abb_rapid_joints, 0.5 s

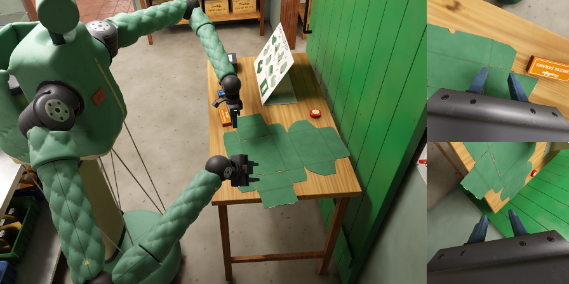R joints 39 52 -51 124 48 -54 67, 721 -140 240, 55 52 -65, -9 82 57, 45. L joints 76 63 -105 121 70 -65 79, 600 289 97, 3 -9 -100, -28 95 -10, 45. Torso joints 853. Base. Camera 749 -1006 1263, -14 70 -70, 99 13 -7
T_ROB_R: MoveAbsJ [38.9,52.0,-51.2,123.7,48.4,-53.7,67.4], vmax, fine, tool0;
T_ROB_R: g_MoveTo 45.5;
T_ROB_L: MoveAbsJ [76.1,62.7,-104.6,121.0,70.3,-65.0,79.0], vmax, fine, tool0;
T_ROB_L: g_MoveTo 45.4;
Set_torso [852.8];
Set_base [0.0,0.0,0.0];

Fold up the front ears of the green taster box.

T_ROB_R: MoveAbsJ [50.4,36.4,-68.7,108.7,60.1,-82.6,51.0], vmax, fine, tool0;
T_ROB_L: MoveAbsJ [74.8,64.7,-106.6,121.2,68.3,-62.4,78.8], vmax, fine, tool0;
Set_base [0.0,0.1,0.0];
